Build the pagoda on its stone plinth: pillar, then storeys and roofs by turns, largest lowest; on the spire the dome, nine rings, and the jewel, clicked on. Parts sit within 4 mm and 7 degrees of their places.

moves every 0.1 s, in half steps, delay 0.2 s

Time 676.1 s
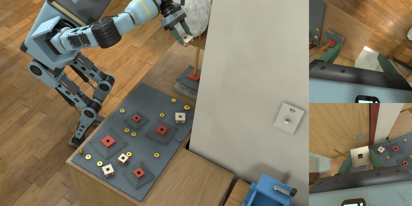C549 R549761573557569455438500422051e465732544 L550759643500600500529500596110e514739701

R519470539
R510482520500496500500
R505490512
R503496506
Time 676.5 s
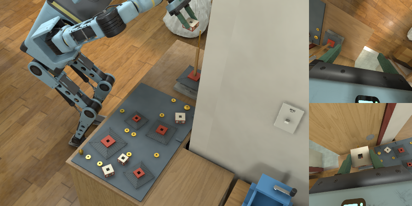C549 R553753583560568458443500418051e467730553 L550759643500600500529500596110e514739700

R501498501
hold
hold
R513500491
R528500480
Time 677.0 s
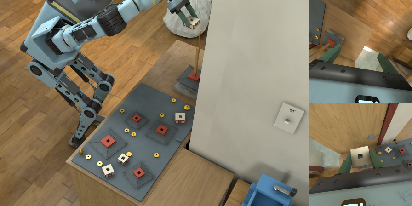C549 R554753584560568459443500418051e468730554 L550759642500600500529500596110e514739700

R543504470
R549508464
R534518475
R515530489
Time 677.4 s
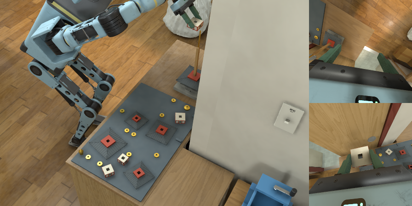C549 R561753579560568458443500418051e470733555 L550759642500600500529500596110e514739701

R503540497
R501548499
R501564499
R503578497
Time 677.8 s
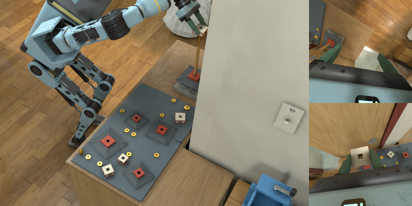C549 R564760577560568458443500418051e472737553 L550759642500600500529500596110e514739701

R503570497
R501554499
R500540500
R501534499e502508496
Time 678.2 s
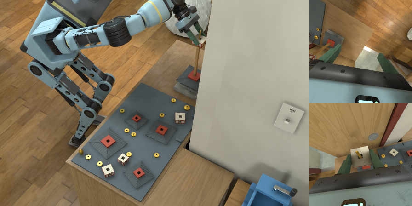C549 R564776576560568459443500418051e474743550 L550759642500600500529500596110e514739700

R501536499
R500542500
R500562500
R501578499
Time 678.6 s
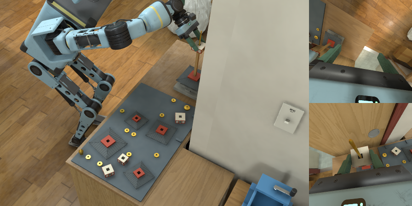C549 R565783576560568459443500418051e474746549 L550759642500600500529500596110e514739701

R499588499
R499590499
R500590500
R500586500e511540501
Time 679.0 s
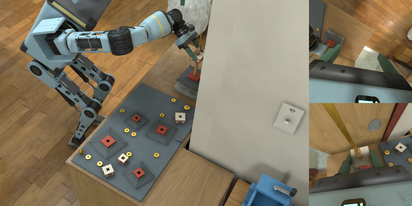C549 R565801576560569459443500418051e477754547 L550759642500600500529500596110e514739700

R500580503e511534506
R499570501
R500552500
R500530500
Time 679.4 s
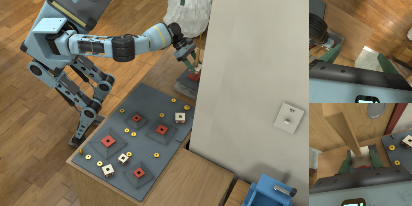C549 R565819576560569459443500418051e479763548 L550759642500600500529500596110e514739701

R500512500
R499504501
hold
R500502500
